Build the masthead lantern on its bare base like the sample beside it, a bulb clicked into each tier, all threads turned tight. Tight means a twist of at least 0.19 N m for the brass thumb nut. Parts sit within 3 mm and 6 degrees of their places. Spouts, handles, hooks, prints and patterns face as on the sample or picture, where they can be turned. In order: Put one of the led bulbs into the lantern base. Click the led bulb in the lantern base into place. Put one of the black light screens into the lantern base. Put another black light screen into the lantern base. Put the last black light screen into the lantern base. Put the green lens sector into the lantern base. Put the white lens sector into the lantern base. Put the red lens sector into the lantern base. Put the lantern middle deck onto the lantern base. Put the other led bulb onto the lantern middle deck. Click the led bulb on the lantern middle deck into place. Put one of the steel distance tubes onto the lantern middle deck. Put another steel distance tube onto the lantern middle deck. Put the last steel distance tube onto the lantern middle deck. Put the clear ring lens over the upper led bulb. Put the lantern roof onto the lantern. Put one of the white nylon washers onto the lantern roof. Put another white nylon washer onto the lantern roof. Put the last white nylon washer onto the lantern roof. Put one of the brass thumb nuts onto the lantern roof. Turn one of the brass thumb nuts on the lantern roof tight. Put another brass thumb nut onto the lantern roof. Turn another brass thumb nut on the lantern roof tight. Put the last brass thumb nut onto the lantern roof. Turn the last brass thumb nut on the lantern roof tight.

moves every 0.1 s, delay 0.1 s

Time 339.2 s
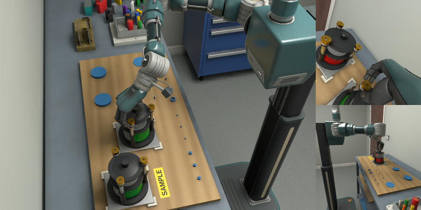C547 R477726445498600503415499447027t514525624i524567625m506567625r490543557l478541551e502663539

R500499501i500501500r500500504l501498506
R491499508499500499500t501500500m501501500r500500503l500499503
R485498512r500500502l500500503
R492498500499500499500r500500502l500500502
R505499482r500500502
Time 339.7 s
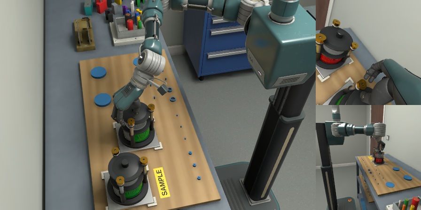C547 R472726449499600502415500447028t515525624i524568625m507568625r490541562l478540557e502663542

R514500473r500500502e494500476
R517499475r500500502l501500501e496497480
R520499489t505507499r500500502
R520500506r500499501
R508499519t500501500r500499501l500499501
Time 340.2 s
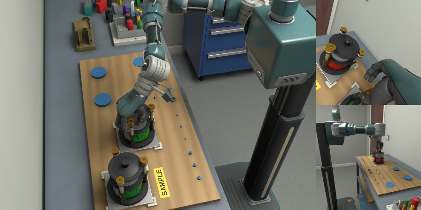C547 R480726440499600501415500447028t515525624i524568625m507568625r490541565l479540559e501663536

R495500523
R487501525m499497500
R485501523m498492499
R482501510i498495500m499494499e502498507
R482501494i498493500m500499500e497499490
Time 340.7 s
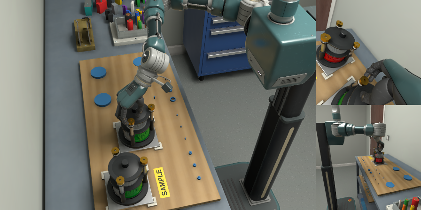C547 R475725451499600501415500447029t515525624i524571625m506568625r490540566l479539560e503663546

R494500480i499498500m500501500e494500481
R508500475e494502479
R515500475i501501500e495502479
R518499477e496502480
R521499488t508507500e498501492
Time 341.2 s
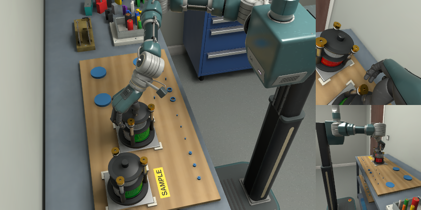C547 R476726442499600501415500447034t511519625i524568625m506568625r490540566l479539560e501663535

R521499505e501500507
R509500519t501501500e503500519
R494500524t499500500
R486501525
R485501524m499493498
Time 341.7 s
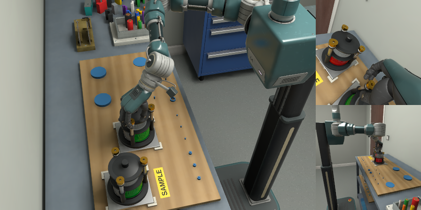C547 R479725446499600501416499446031t516526625i525569626m507574627r490540566l479539560e503663543

R482500510i498496499m500495499
R482500494i498493499m500499500
R494500480i499498500
R508500475
R516500475i500501500
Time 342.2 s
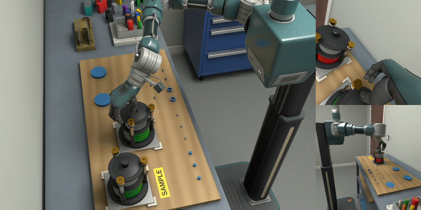C547 R472726446499600501415500447028t513525625i523568626m506568625r490540566l479539560e502664540

R519499477e495497480
R521499488t508507500e498496491
R520499505e501498507
R508500519t501501500
R494499524t499500500
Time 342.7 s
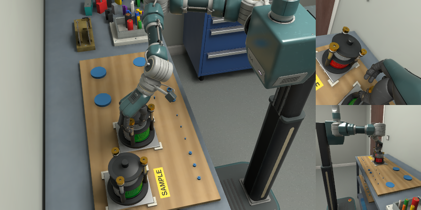C547 R481726441499600501415500447027t516526625i523568625m506568625r490540566l479539560e501663538

R486500525
R485501523m499493498
R483501510i499495499m500495498
R482500494i499494499m500499500
R493500480i500498500
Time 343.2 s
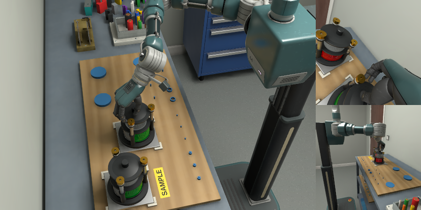C547 R473726451499600501415500447027t515526625i524569625m506567625r490540566l479539560e503664544

R508500475
R516500475i500501500m500501500
R519499477t506502500
R521499488t509507499
R520499505
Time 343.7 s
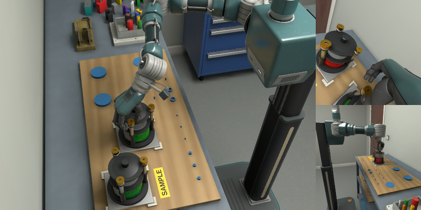C547 R478726440499600501415500447030t514524625i523568625m506568625r490540566l479539560e501665535

R508499519t500501500
R495499524
R487501525
R485501523m499492498
R482501510
